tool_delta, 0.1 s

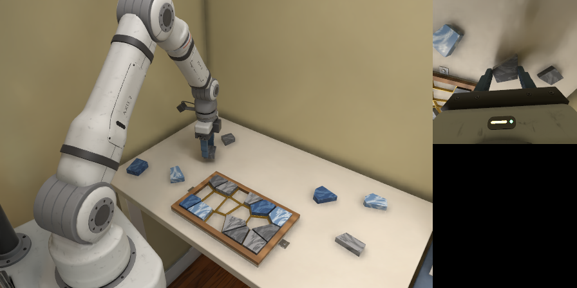R -46 684 956, 0 100 0, 28 0 96, 56. Camera 729, -1 57 82, 100 3 0

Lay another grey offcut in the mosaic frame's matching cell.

R490476485500500473491
